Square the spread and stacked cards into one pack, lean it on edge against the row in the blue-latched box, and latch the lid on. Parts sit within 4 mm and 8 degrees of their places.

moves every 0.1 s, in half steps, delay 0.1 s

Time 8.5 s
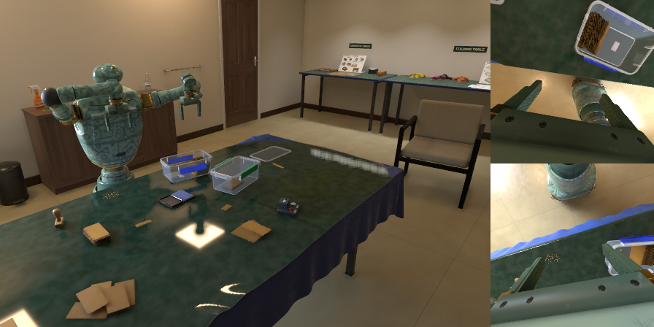C522 R328626697500600501574500567110e268576658 L417627752500600500427500432110e411596820

hold
B500502500
B499506500
L499500502 B499513500
R501498503 B499520500
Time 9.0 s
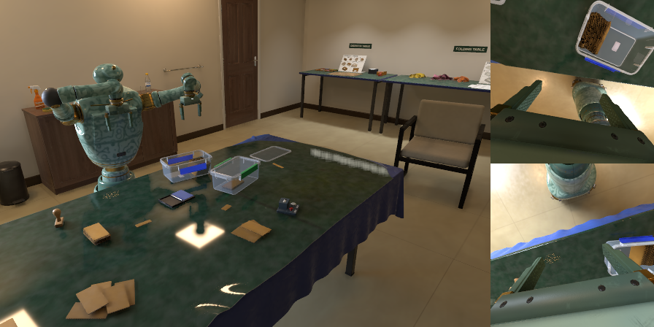C522 R329626698500600501574499567110e268576658 L418627753500600500427500432110e412596820

B498525500
B497531500
L499498502 B497537500
B496543500
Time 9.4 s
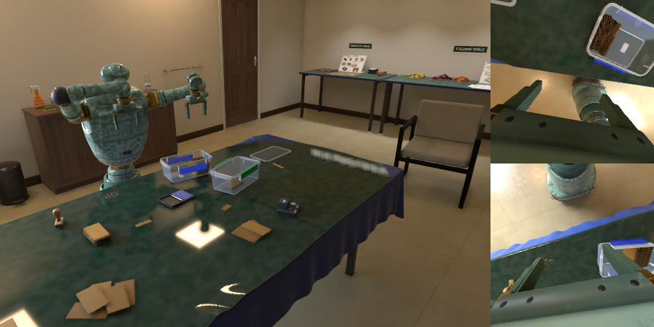C522 R337626706500600501574499567110e275576666 L426627762500600500427500432110e419596828

B496547501
B496551501
B496555500
B495557500
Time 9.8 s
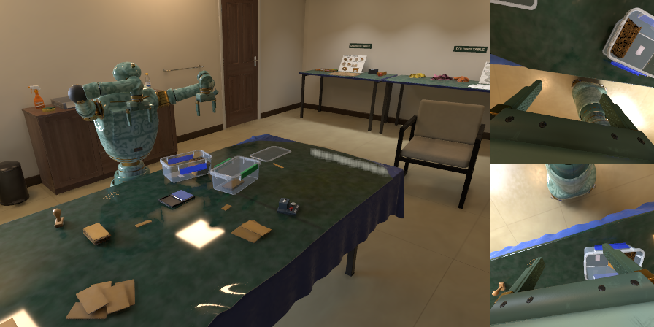C522 R351626721500600501574500568110e289576680 L440627777500600500427500432110e432596842

B495559500
B495560500
B495559500
B495559500
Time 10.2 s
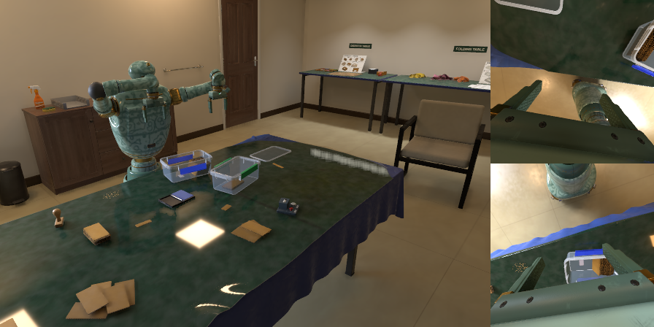C522 R369626740500600501574500568110e306576698 L457627795500600500427500432110e449596861

B495559500
B495555501
B496553501
B496550500
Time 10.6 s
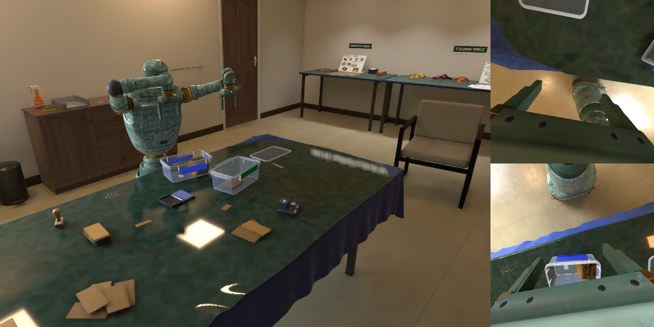C522 R385626758500600501574500568110e322576716 L474627814500600500427500432110e465596879

B496546500
B496541500
B497536500
B498530500
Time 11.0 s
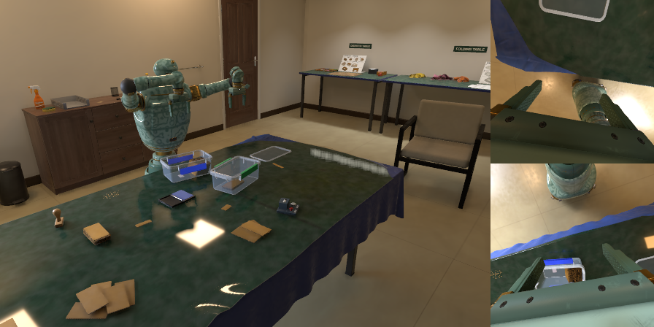C522 R398626772500600501574500568110e336576731 L487627827500600500427500432110e479596893

B498524501
B498518500
B499511500
hold
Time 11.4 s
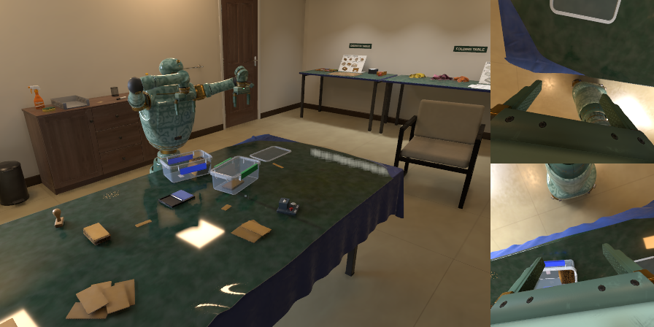C522 R404626779500600501574500568110e343576739 L493627834500600500427500432110e486596901

B500502499
B499504498
B498507496
B497509495
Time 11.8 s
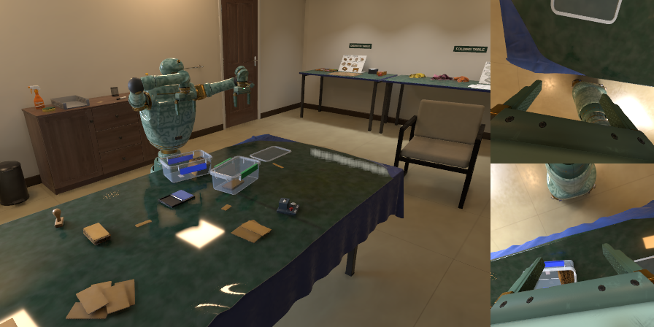C522 R405626780500600501574499567110e344576740 L494627835500600500427500432110e487596902

B496512493
B496515491
B495517489
B494520488
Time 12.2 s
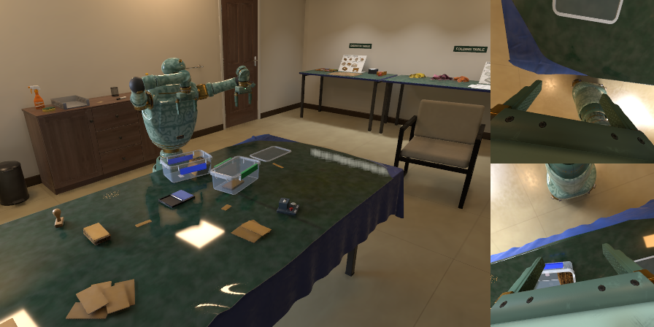C522 R406626783500600501575500566110e344576745 L496627837500600500425500434110e491596904

B493523486
B493525485
R499500502 B492528484
B492530482
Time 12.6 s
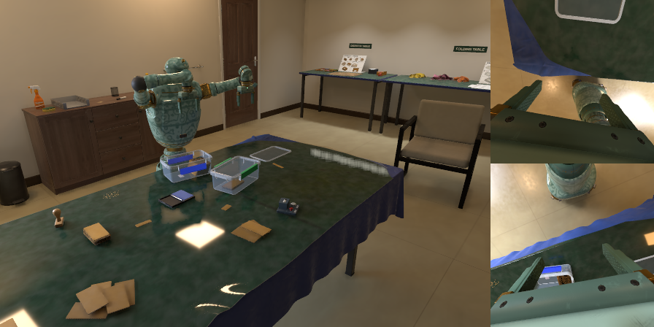C522 R408626790500600501578500562110e345576754 L500627839500600500422500437110e497596907

B491533480
B490536479
B489538478
B489539477
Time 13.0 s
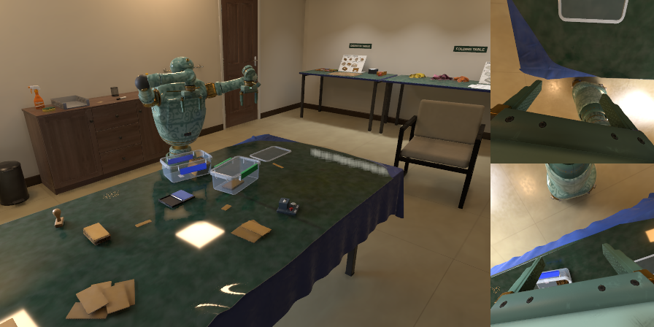C522 R411626799500600501582500558110e346576766 L506627843500600500419500442110e507596910

B489542475
B489543474
B488546473
B487547473
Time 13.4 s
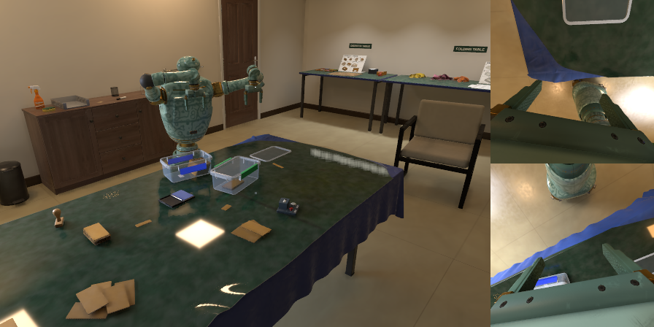C522 R417626812500600501586500551110e350576786 L515627847500600500414500449110e523596915

B486549471
B486550470
B486552470
B486552470
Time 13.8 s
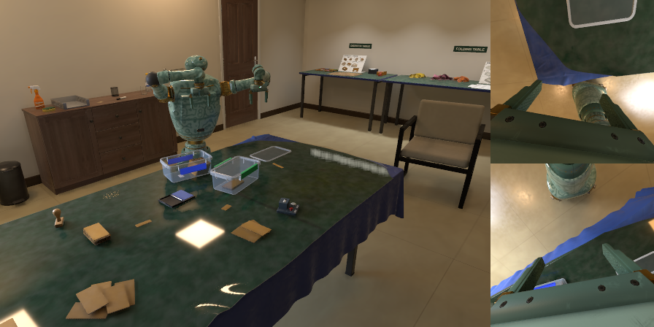C522 R424626825500600501590500543110e355576805 L525627852500600500410500456110e539596918

B486554468
B486555468
B485555467
B485555467
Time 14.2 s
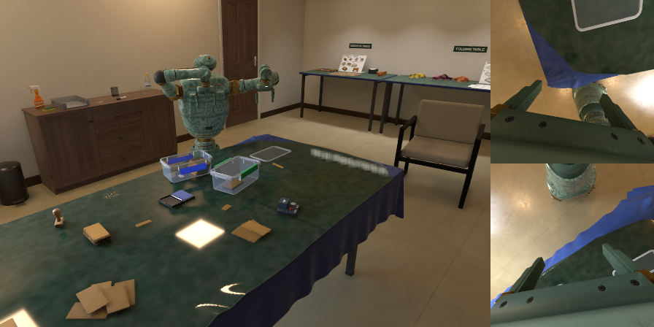C522 R432626836500600501593500535110e360576819 L535627855500600500407500464110e552596920

B485556467
B485558466
B485558466
B484557466
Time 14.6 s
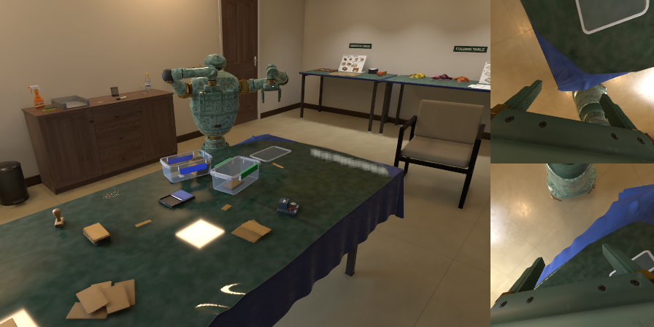C522 R443626849500600501597500526110e369576839 L547627857500600500404500473110e570596920

B484557467
B485557467
B485558466
B485556467
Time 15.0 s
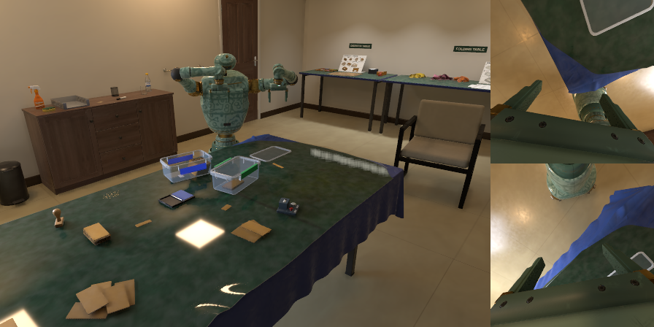C522 R454626861500600501599500516110e380576858 L559627859500600500401500483110e588596919

B485556467
B486555467
B486555467
B486554469
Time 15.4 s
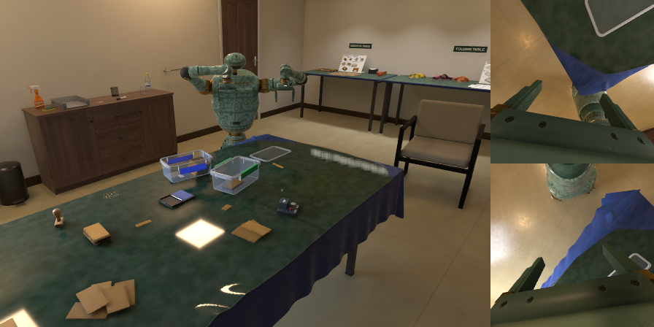C522 R467626871500600501600500507110e393576876 L570627858500600500400500493110e606596916

B485553469
B486551470
B486550470
B487548472
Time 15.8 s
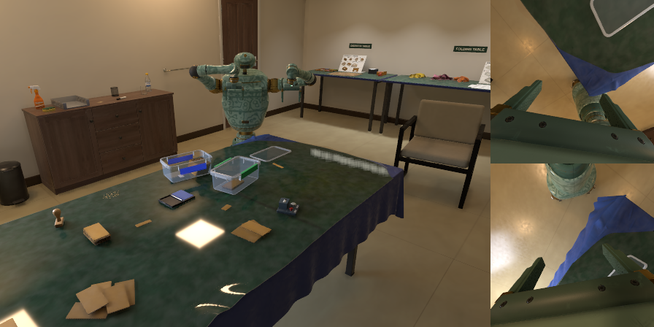C522 R480626879500600501600500498110e407576891 L582627858500600500400500502110e622596911

B488547473
B488545473
B488543474
B488541476
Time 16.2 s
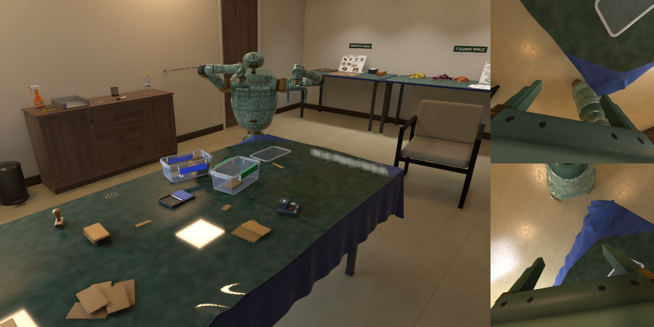C522 R491626886500600501599500489110e420576904 L591627856500600500400500510110e636596906

B489539477
B490537478
B491535480
B491533481
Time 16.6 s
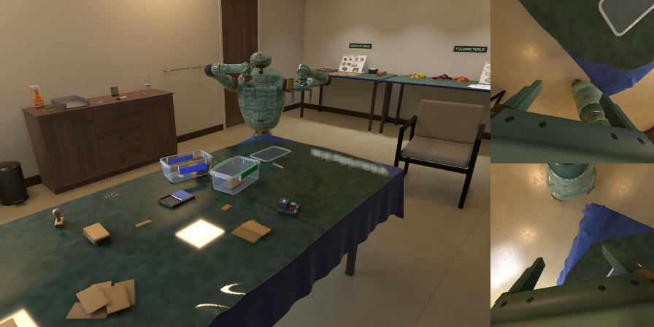C522 R502626890500600501599500483110e432576913 L599627854500600500401500517110e648596901

B491530482
B492528483
B493525485
B494522487
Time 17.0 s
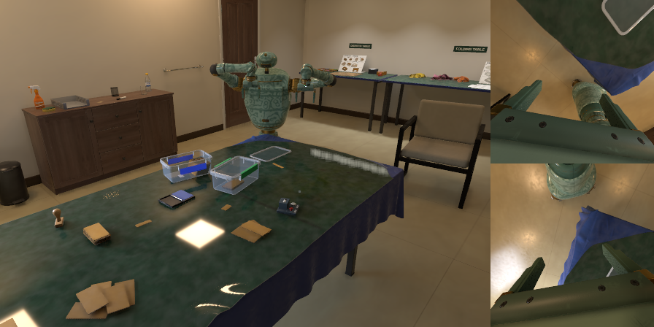C522 R510626894501600501597500478110e441576920 L605627852500600500402500522110e656596896

B494520489
B495517490
B496514491
B497512493
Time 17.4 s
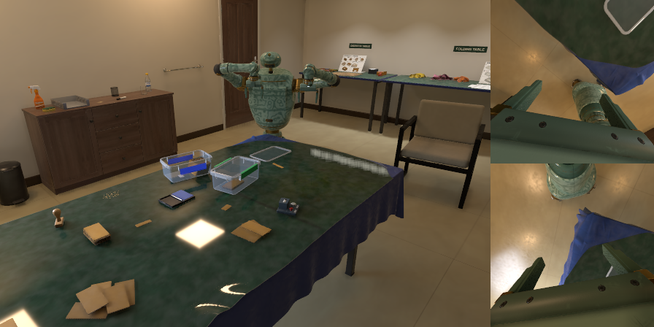C522 R515626895500600501597500475110e448576925 L609627851500600500403500525110e662596893

B497509495
B498506497
hold
B500502499
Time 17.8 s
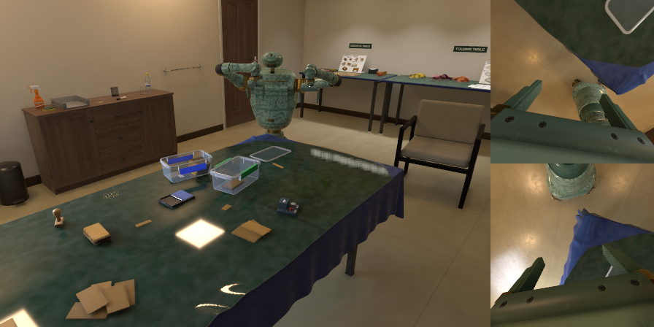C522 R517626896501600501596500473110e451576926 L611627850500600500403500526110e665596891

B499502498
B498505496
B498508495
B497511494
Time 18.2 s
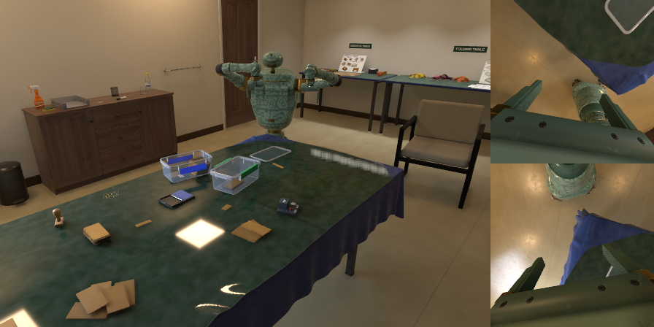C522 R518626897501600501596500473110e452576927 L611627850500600500404500527110e665596891

B496513492
B495516490
B495519488
B494522487
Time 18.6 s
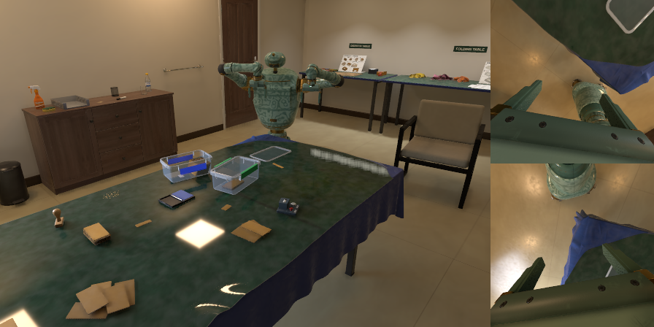C522 R522626898501600501595499470110e456576930 L614627849500600500404500529110e669596888

B493524486
B492527484
B492530482
B491532481
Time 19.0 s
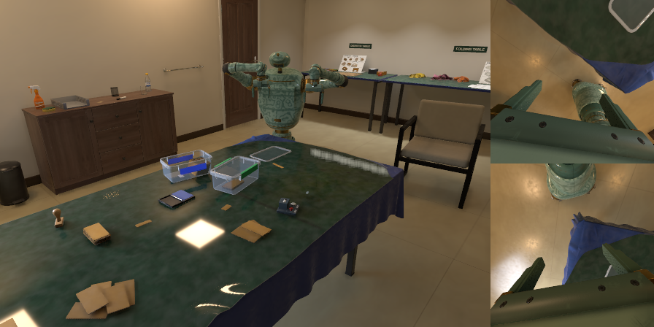C522 R530626900501600501594500465110e467576936 L620627846500600500406500534110e677596882

B490534480
B490536478
B489538477
B489541475
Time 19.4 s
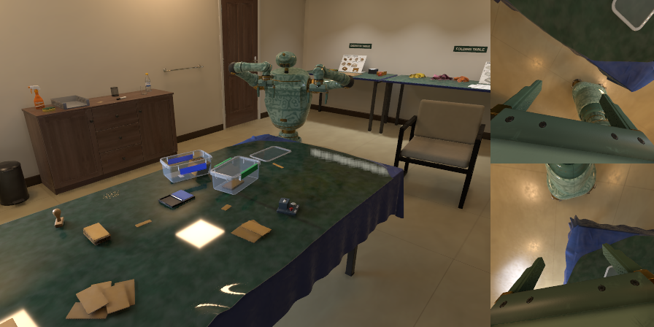C522 R539626901501600501592500460110e476576940 L625627843500600500408500539110e683596877

B488543474
B488545474
B487546473
B487547471
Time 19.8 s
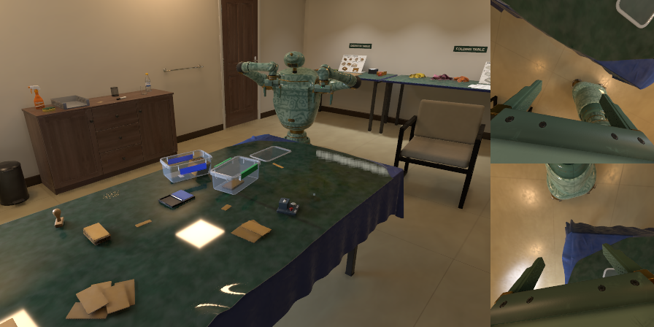C522 R551626903501600501588500453110e492576946 L633627838500600500411500546110e694596868

B486550470
B486551470
B486553469
B486554468
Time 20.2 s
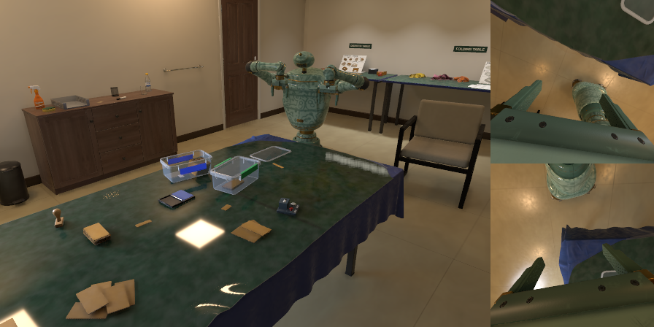C522 R566626904501600500584500446110e510576952 L642627832500600500416500554110e704596857

B486554467
B485555467
B485557466
B485556467
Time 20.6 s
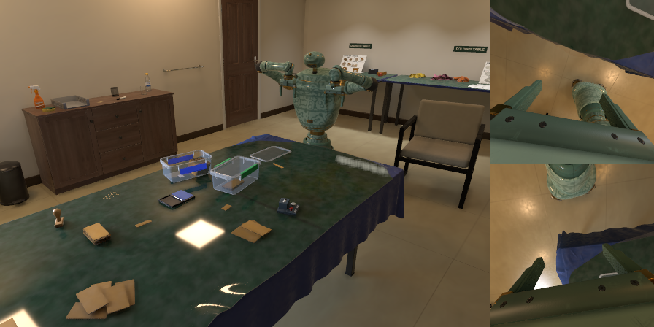C522 R581626903501600500578500438110e530576956 L650627824500600500421500562110e715596843

B484558466
B485557466
B485557465
B485558465
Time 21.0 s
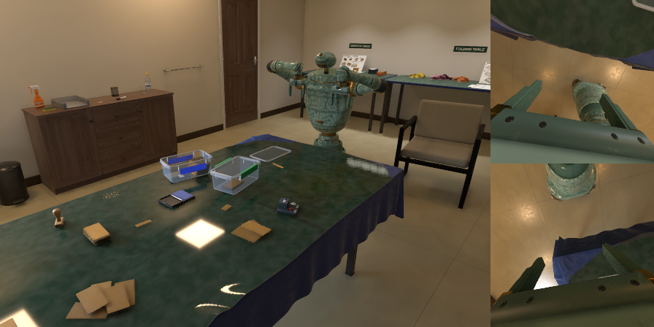C522 R598626901501600500572500430110e552576959 L658627815500600500428500569110e724596827

B484558466
B484558466
B485557466
B485557466
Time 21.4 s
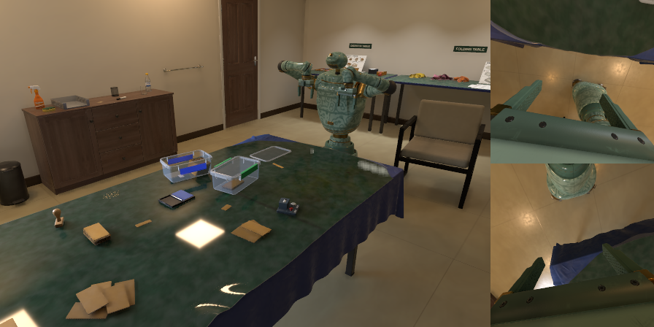C522 R614626897501600500564500423110e574576959 L666627806500600500435500576110e732596811

B485555467
B485554467
B486554467
B486554468
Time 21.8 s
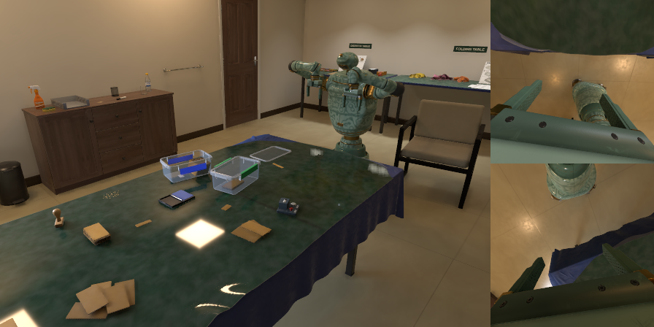C522 R631626891501600500555500417110e601576957 L672627795500600500444500583110e740596790

B486552469
B486550470
B486549471
B487548472
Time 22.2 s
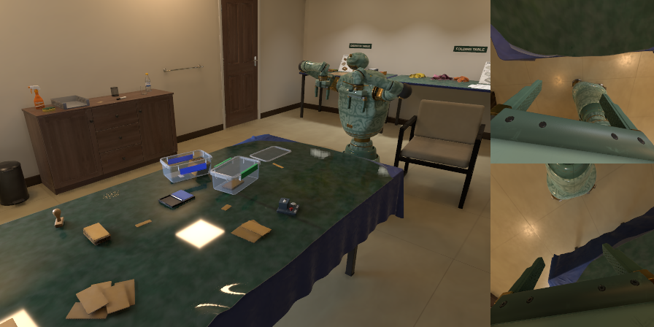C522 R644626884501600500548500412110e620576953 L676627785500600500452500588110e743596775

B488547472
B488544474
B488542475
B489540476
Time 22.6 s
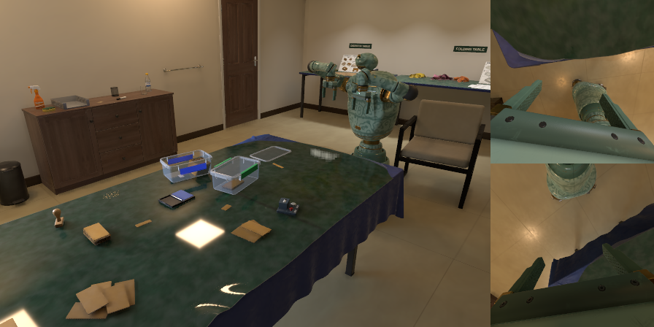C522 R654626878501600500542500409110e633576949 L679627777500600500458500591110e745596764

B490538477
B490535479
B490534480
B491531482
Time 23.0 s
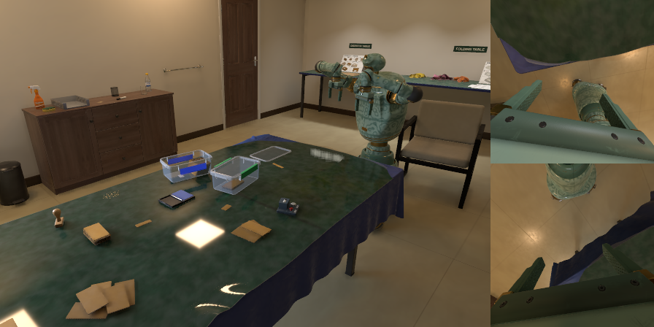C522 R663626872501600500536500407110e647576944 L681627769500600500464500593110e746596752

B492528483
B493526484
B494524485
B494521488
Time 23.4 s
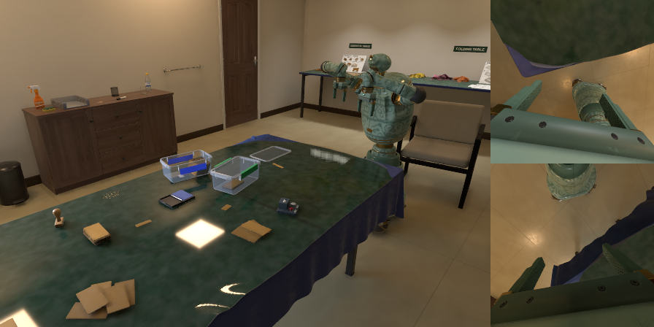C522 R669626867501600500531500405110e657576939 L683627764500600500469500595110e747596742

B495518490
B495515491
B496512492
B497509494
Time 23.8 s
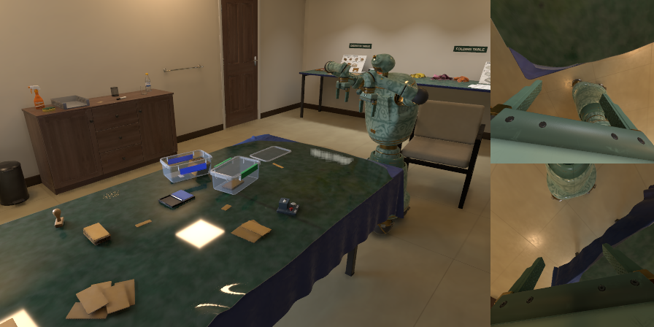C522 R673626864501600500528500404110e664576936 L683627760500600500471500596110e747596736

B498507496
B499504497
hold
B499502499
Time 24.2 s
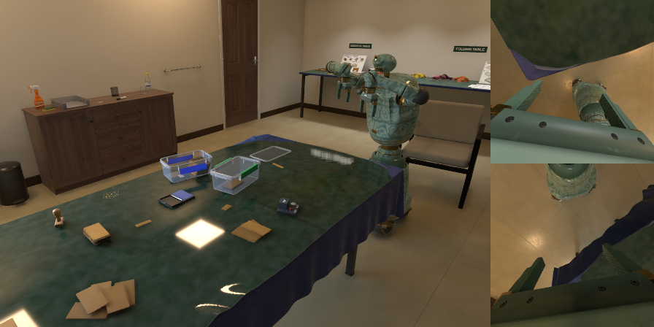C522 R674626863501600500527500404110e666576935 L683627759500600500473500596110e747596734

B499505498
B498507496
B497510494
B496513492
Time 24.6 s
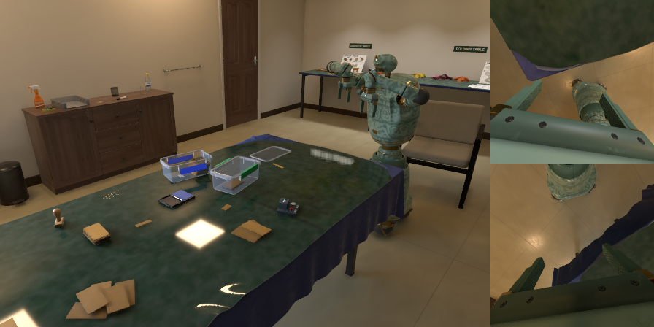C522 R675626862501600500526500403110e668576934 L684627758500600500473500596110e747596733

B495515491
B495518489
B494521487
B493524486
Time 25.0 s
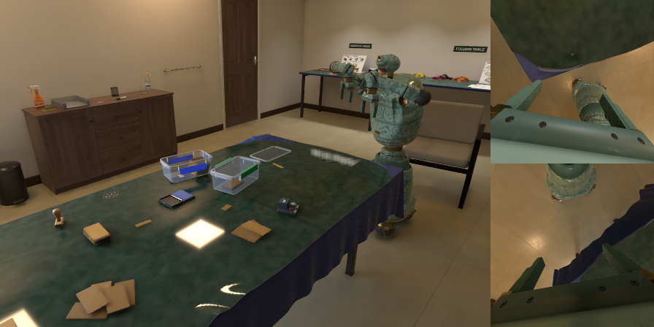C522 R679626859501600500523500403110e673576931 L684627755500600500476500597110e746596728

B492526485
B492529483
B491531481
B490533480
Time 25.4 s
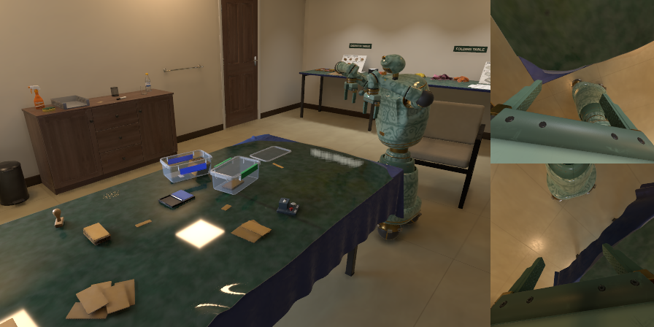C522 R685626853501600500519500402110e682576926 L685627749500600500481500598110e746596720

B490536479
B489538477
B488540476
B488542475
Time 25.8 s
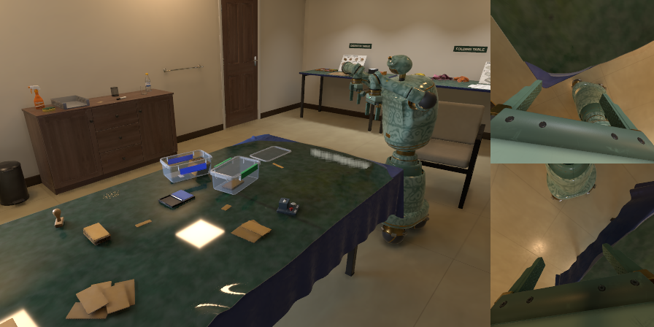C522 R692626845501600500512500401110e693576919 L685627741500600500487500599110e744596709

B488544474
B487546473
B487548472
B486549471
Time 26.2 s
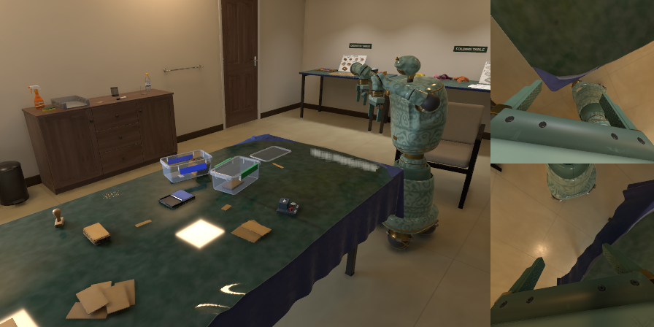C522 R700626835501600500504500400110e707576908 L685627732500600500495500600110e742596695

B486550470
B486552469
B485554468
B485554468
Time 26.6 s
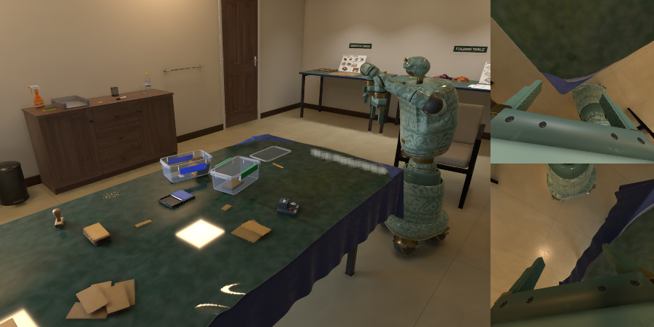C522 R708626823501600499495500400110e721576895 L684627721500600500504500600110e737596680

B485555468
B485556467
B485556466
B484556466
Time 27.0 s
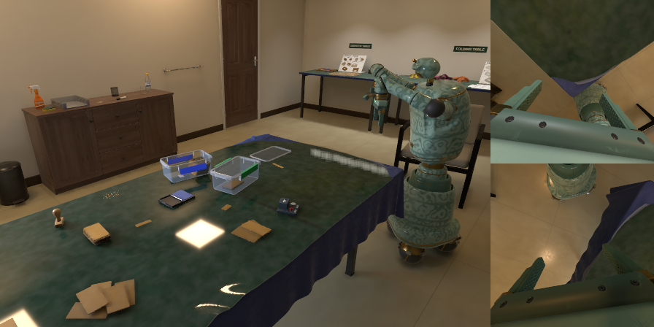C522 R716626808501600500486500401110e736576879 L682627709500600500514500599110e731596663

B484558466
B484557466
B484557466
B484558466
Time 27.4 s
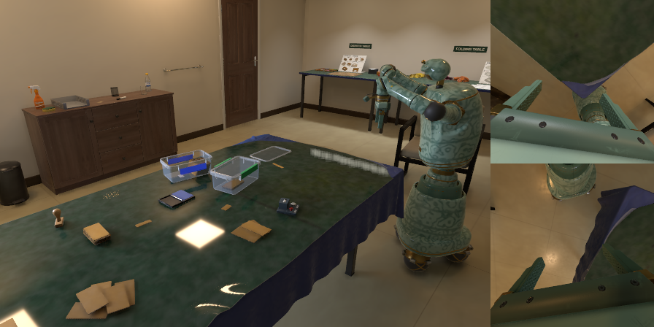C522 R722626793501600499476500403110e749576862 L679627698500600500523500597110e723596647

B485558466
B485556466
B484556466
B484556467
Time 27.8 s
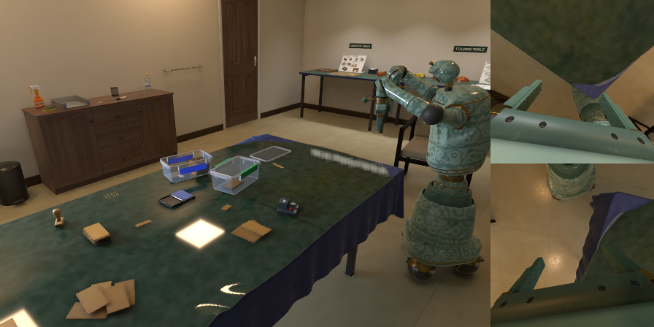C522 R727626777501600499466500406110e761576843 L674627687500600500533500594110e713596632

B485556467
B485555468
B485552469
B486551470
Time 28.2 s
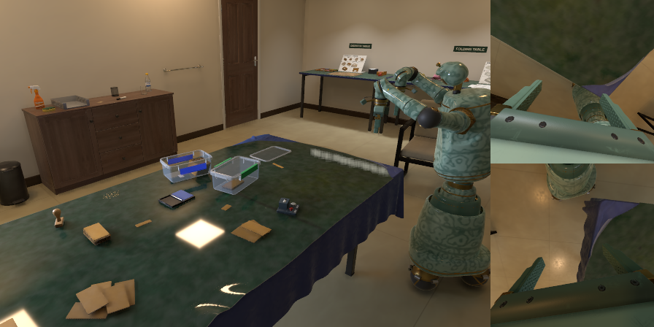C522 R730626761501600499458500409110e770576823 L669627676500600500542500591110e702596618

B486550470
B486549471
B487547473
B488545473
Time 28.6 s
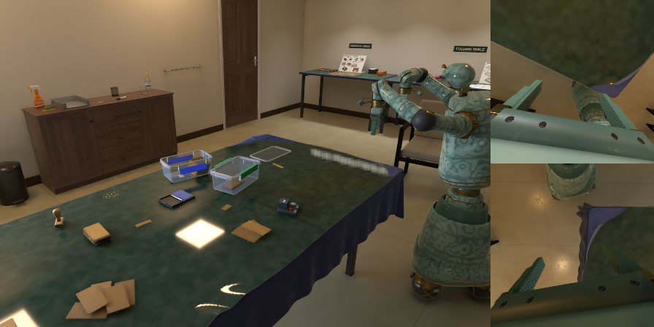C522 R731626747501600499450500413110e777576805 L663627668500600500550500587110e691596607

B488544473
B488542475
B489539477
B489538478
